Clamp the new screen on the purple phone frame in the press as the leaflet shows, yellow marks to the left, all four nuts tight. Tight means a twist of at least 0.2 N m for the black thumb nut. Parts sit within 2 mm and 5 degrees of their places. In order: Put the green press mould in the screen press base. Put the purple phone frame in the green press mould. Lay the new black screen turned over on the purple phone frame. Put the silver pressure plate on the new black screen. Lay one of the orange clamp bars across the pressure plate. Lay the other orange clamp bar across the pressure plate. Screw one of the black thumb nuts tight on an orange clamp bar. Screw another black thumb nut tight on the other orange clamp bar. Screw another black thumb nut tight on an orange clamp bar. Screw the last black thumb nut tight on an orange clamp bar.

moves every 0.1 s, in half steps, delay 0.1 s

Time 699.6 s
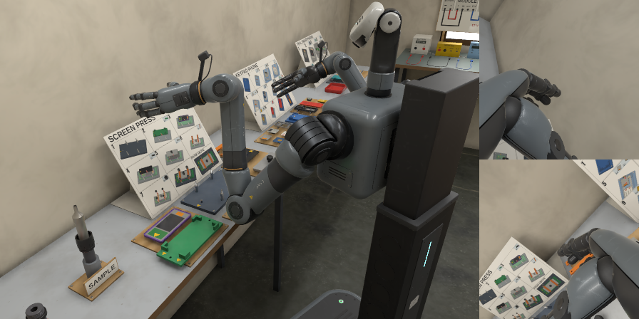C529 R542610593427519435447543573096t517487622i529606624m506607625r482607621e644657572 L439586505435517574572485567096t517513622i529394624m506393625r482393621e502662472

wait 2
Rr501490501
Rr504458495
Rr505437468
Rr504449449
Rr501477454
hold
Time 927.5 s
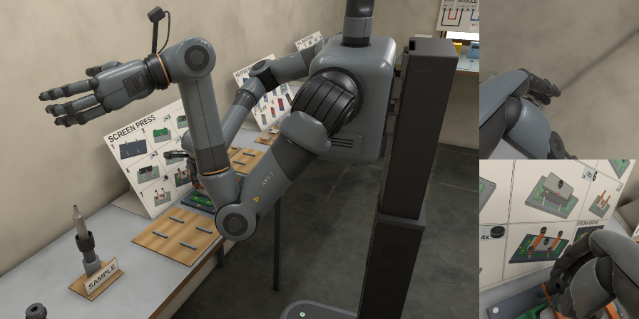C529 R460671525500600499490501599015t510531622i525563624m506562624r486542557e522592561 L427551411406517531528485595096t517513622i529394623m506393625r482393621e498627415

hold
R498498499t511521493i499489496m500491496 L500500500
Rt500508498i500496499m500496499
R498498499t496500500i500501500m500499500
R498496499t496499500i500501500m500500499
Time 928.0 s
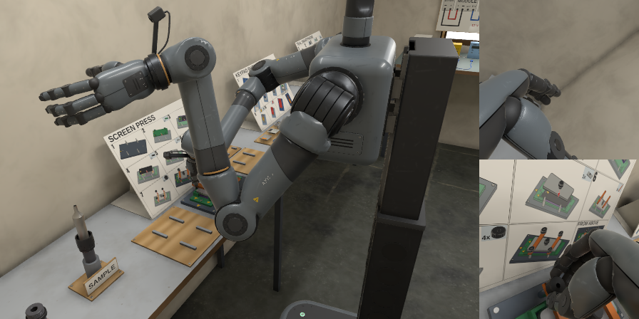C529 R459671525500600499490501599018t514529623i525564624m506563624r486543556e522592561 L427551411406517531528485595096t517513622i529394623m506393625r482393621e498627415

R500494500500498500500t498499499i500502500m500501499
R500484500500482500500t499499499i500502500m500501499e499480515
R503474499500462500500t501496500i500505500m500504500r500499502e506468532
R513468500500448500500t503496501i500504500m500504500r500499505e516460546
R527468501500438500500t504497501i500502500r500498506e529456558
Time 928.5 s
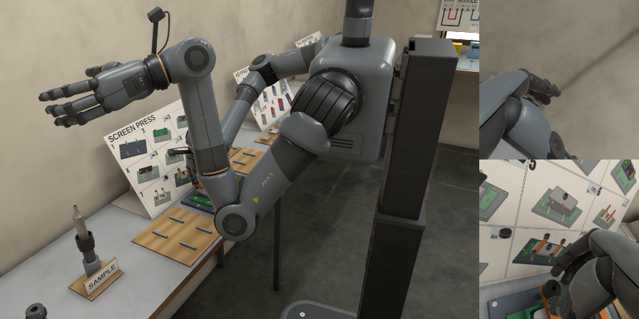C529 R460666525501600500465501594027t512525623i526569625m506568624r487542559e523586568 L427551411406517531528485595096t517513622i529394623m506393625r482393621e498627415

R561476502500428500500t504499501m500502501r500498506e546454571 L501500503
R594488498500420500500r500499505e566456580 L501500503
R607494496500418500500e577456577
R611498496500416500500t501500500r500500502e584456569
R611500496498416499500
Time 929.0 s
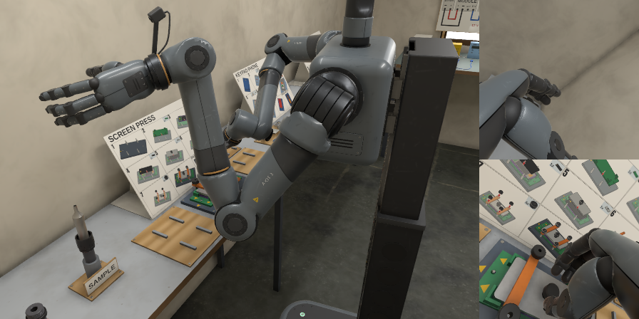C529 R481662525500600500414500551029t516524624i526569624m506570625r487540566e536576584 L427551411406517531528485595096t517513622i529394623m506393625r482393621e498627415

R608504495498418499500r500500501 L499500497
R599520496498424499500
R585536498499436497500e566486523
R551550499501462498500e527510507
R517554500e498526499
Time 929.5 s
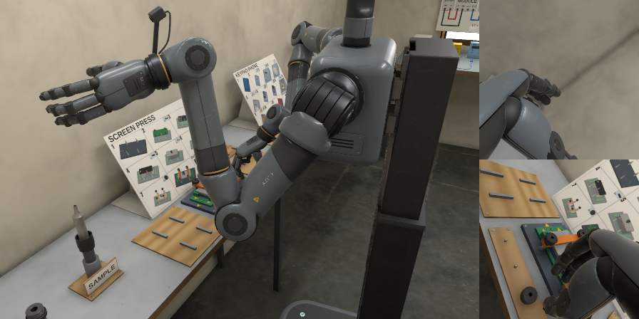C529 R507666523500600500401500486029t517524624i526569624m506570625r487540567e560569596 L427551411406517531529485595096t517513622i529394623m506393625r482393621e498627415

R502536501 L498502499
hold
hold
hold
hold
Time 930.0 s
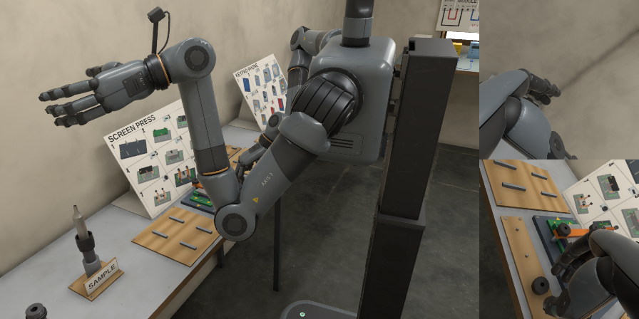C529 R508672523500600500401500484029t517524624i526569624m506570625r487540567e560572596 L427551411406517531528485595096t517513622i529394623m506393625r482393621e498627415

hold
Re526520505
Re546536507
Re551540505
Re550540502
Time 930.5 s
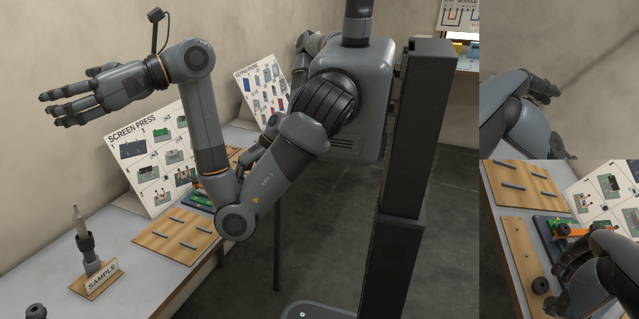C529 R508672523500600500401500484029t517524624i526569624m506570625r487540567e564576596 L427551411406517531528485595096t517513622i529394623m506393625r482393621e498627415

Re551542499
Re550542496
Re549540493
Re548540491
Re547542486
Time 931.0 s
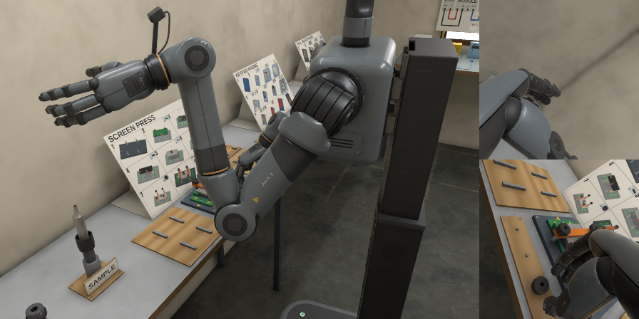C529 R507672523500600499401500484029t517524624i526569624m506570625r487540567e578587596 L427551411406517531528485595096t517513622i529394623m506393625r482393621e498627415

Re548544483
R500502500500500500500e549544481
Re548544476
Re548546470
Re550548466
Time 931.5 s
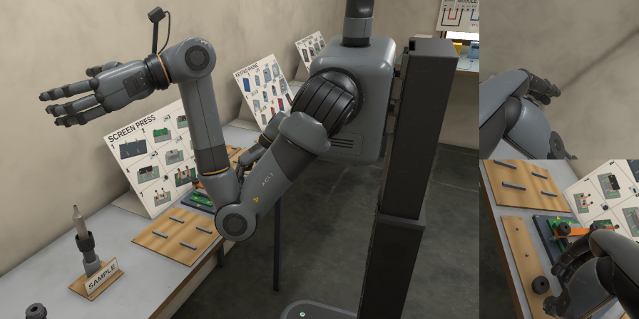C529 R507672523501600499401500483029t517524624i526569624m506570625r487540567e591599591 L427551411406517531528485595096t517513622i529394623m506393625r482393621e498627415

Re550550460
Re550550454
R501500498e550552445
Re545548443
R502500501
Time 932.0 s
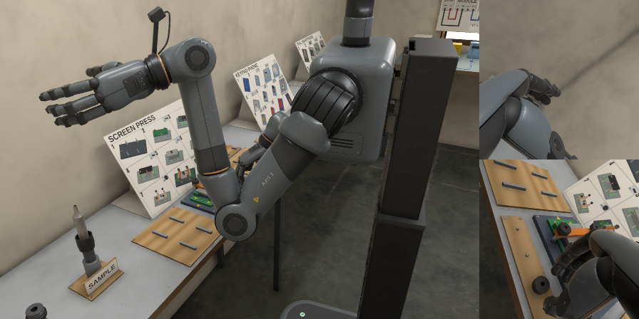C529 R507672523500600499401500483029t517524624i526569624m506570625r487540567e605613579 L427551411406517531528485595096t517513622i529394623m506393625r482393621e498627415

Re508508488
hold
hold
hold
R494514487
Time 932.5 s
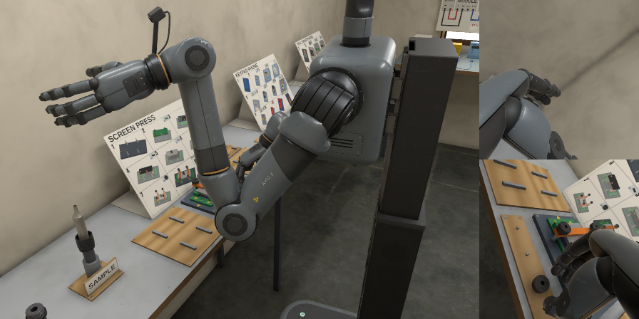C529 R508672523500600499401500484029t517524624i526569624m506570625r487540567e608616574 L427551411406517531528485595096t517513622i529394623m506393625r482393621e498627415

R489530477
R491536482
R496534494
R501522498
hold
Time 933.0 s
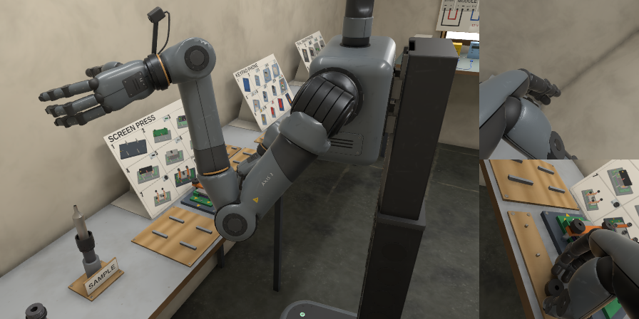C529 R506680520500600499401500484029t517524624i526569624m506570625r487540567e606621570 L427551411406517531528485595096t517513622i529394623m506393625r482393621e498627415

hold
hold
Rt500503500i500498500m500497500
Rt500505500i500496500m500494500
Rt500505500i500496500
Rt500505500i500496500m500494500
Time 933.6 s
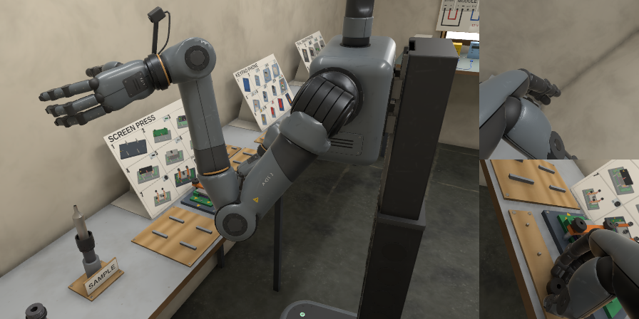C529 R506680520500600499401500484023t517527624i525567625m506566625r487540567e606621570 L427551411406517531528485595096t517513622i529394623m506393625r482393621e498627415

Rt500499500i500496500m500499500
Rt500499500i500495500
Rt500507498i500498499m500496498
Rt502519495i500495498m500491496r500500498
R499496502t502524493i499493498m500489496r500500497
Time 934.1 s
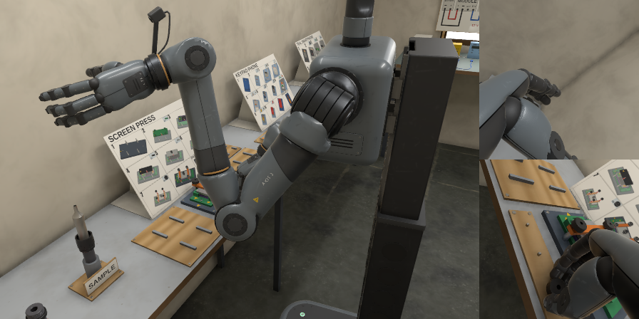C529 R506680520500600499401500484019t517528624i525563624m506564625r487540567e606621570 L427551411406517531528485595096t517513622i529394623m506393625r482393621e498627415

R499472502500494500500t502521493i499491497
R497448503500482500500m500489496r500500497
R493446508500452500500t502519494m500488495r500500497
R489456513500426500500t502520494i499490497r500500497
R486464516498416499500t502523492i499488496m500486494r500500497
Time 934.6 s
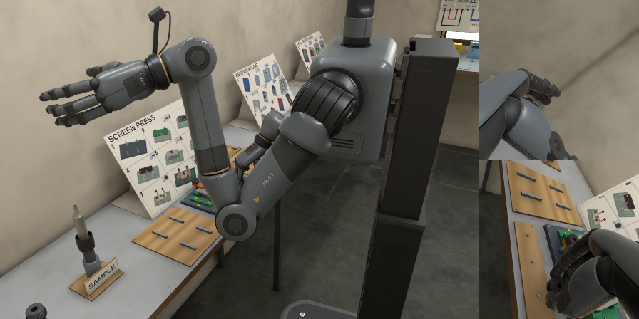C529 R505670521500600500413500451017t517530623i525564624m506564625r487540561e598608585 L427551411406517531528485595096t517513622i529394623m506393625r482393621e498627415

R486468516499416497500t503527489i499487495m500485493r500500497
R486474516501418498500
R487482514500418500500i499487496r500501498e420440523
R487488514498416499500e426472506
R487494513499412497500e424500493
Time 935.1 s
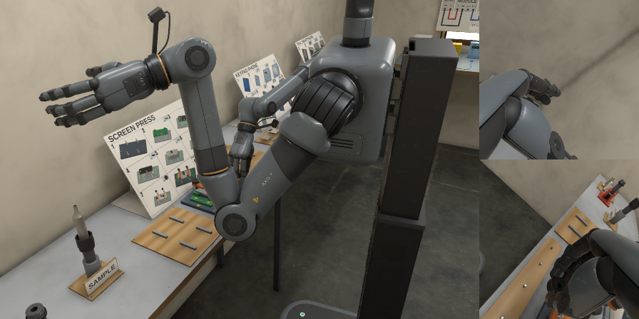C529 R502664525500600501466501406016t517531623i525564624m506563625r487541558e580589595 L427551411406517531528485595096t517513622i529394623m506393625r482393621e498627415

R487496513499408497500t503526490r500501499e419512485
R488498511499408497500
R485498512499408497500
R487500513501408498500
R487500513501408498500
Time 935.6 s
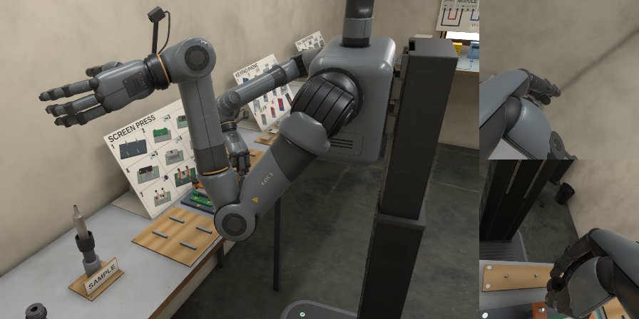C529 R499664529500600499549499413016t517531623i525564624m506563625r487542557e559591591 L427551411406517531528485595096t517513622i529394623m506393625r482393621e497627415

R489500513501408498500
R489500513501408498500e432492464
R489500513502410501500
R489506509502430501500
R494518504503454499500
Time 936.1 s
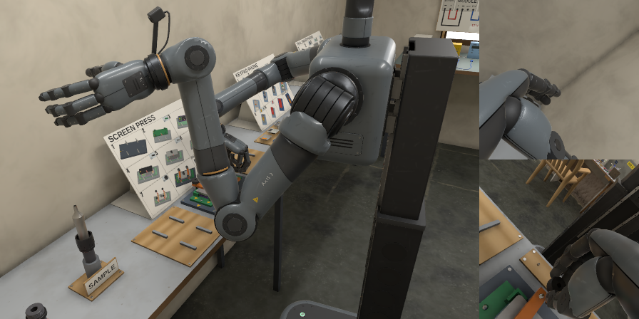C529 R496664532500600499598500479016t517531623i525564624m506563625r487542557e541591582 L427551411406517531528485595096t517513622i529394623m506393625r482393621e498627415

R499520504503474499500
R499514504502490501500t502522492i499488496m500486494r500501499
R499504502500496500500t501518494i499490497m500489495
hold
hold
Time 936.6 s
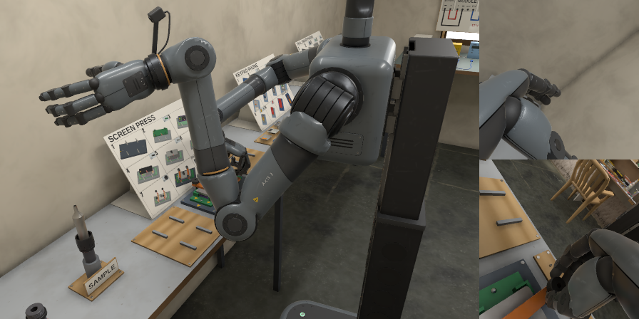C529 R495667533501600499600499496017t517530623i525564624m506563625r486543556e537592579 L427551411406517531528485595096t517513622i529394623m506393625r482393621e498627415

R501502498i499491497
R499504497501500503500
R498508499
R498512499
R500514500
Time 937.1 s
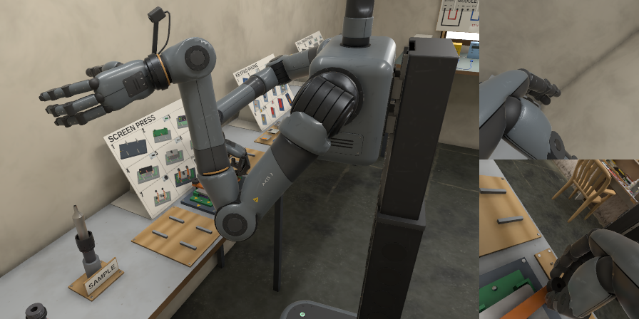C529 R495668533500600500600500496017t517530623i525563624m506563625r486543556e537593579 L427551411406517531528485595096t517513622i529394623m506393625r482393621e498627415

hold
R500502500
Rt501520493i499490497m500489495
hold
R500502500500504500500
R500500500500524500500
R503500499500550500500t502522493m500488496
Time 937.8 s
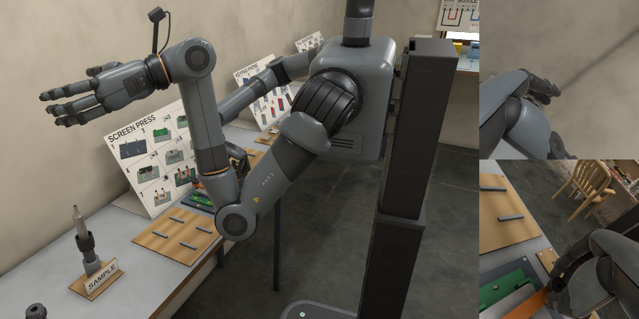C529 R495670533500600500600500495017t517530623i525563624m506563624r486543556e537593578 L427551411406517531528485595096t517513622i529394623m506393625r482393621e498627415

R503500499498580499500t502520494i499491497m500489496
R503500499497604501500t502519494e560502540
R503500499499612502500t502522493i499490497m500488495
R501500498500614500500t503525491i499489496m500487494
R500500500498616499500t503528490i499488496m500486494
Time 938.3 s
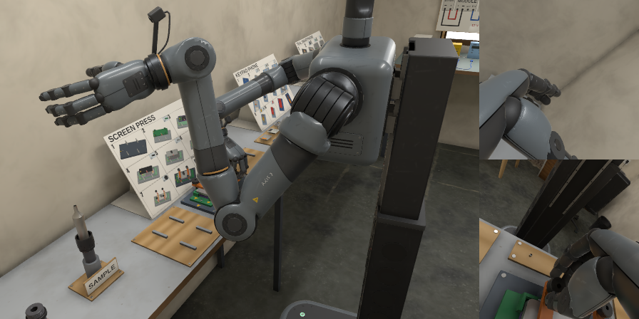C529 R495670533500600500567500426017t516530623i525563624m506563625r486543556e550594586 L427551411406517531528485595096t517513622i529394623m506393625r482393621e498627415

R500502500499614502500e594484534
R500502500499608502500
R499502502499602502500
R500502500500596500500e576506505
R500502500500592500500e579534491
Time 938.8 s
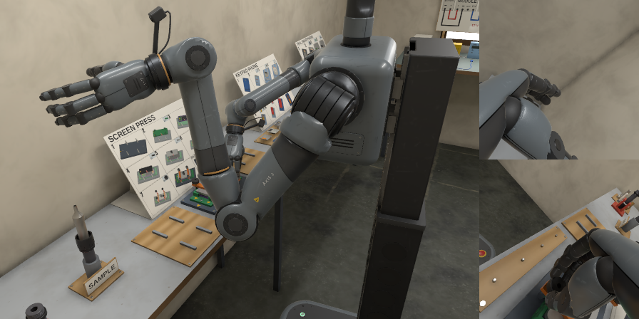C529 R495670532501600500459500409016t516530623i525563624m506563625r486543556e578592594 L427551411406517531528485595096t517513622i529394623m506393625r482393621e498627415

R500502500499590502500
R499502497501590503500
R498502499502594501500e571602434
R498502499502602501500
R498502499502612501500
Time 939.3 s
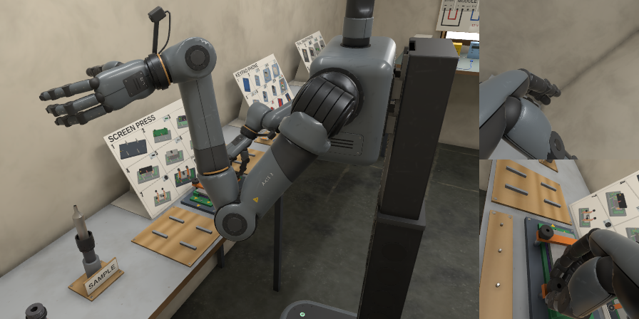C529 R495670532501600498407500464016t516530623i525563624m506563625r486543556e594608586 L427551411406517531528485595096t517513622i529394623m506393625r482393621e497627415

R497502501502616501500e512606377
R497502501503616499500
R499502502504616499500
R499502502503618499500e441562376
R499502502503618497500
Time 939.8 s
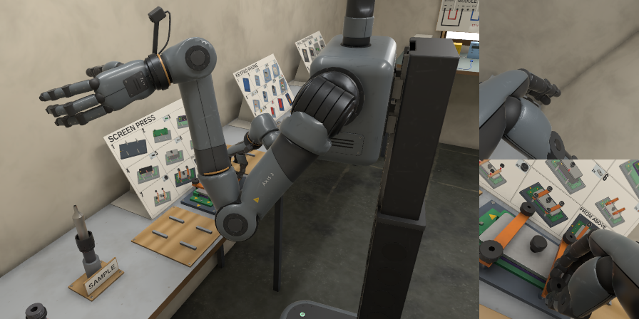C529 R494669532499600498425501566016t516530624i525563624m506563625r486543556e596635553 L427551411406517531528485595096t517513622i529394623m506393625r482393621e498627415

R499500502501614496500
R501500503501580498500t504528489 L501498504
R502500501503534499500
hold
Rt504523492i499490497m500488495
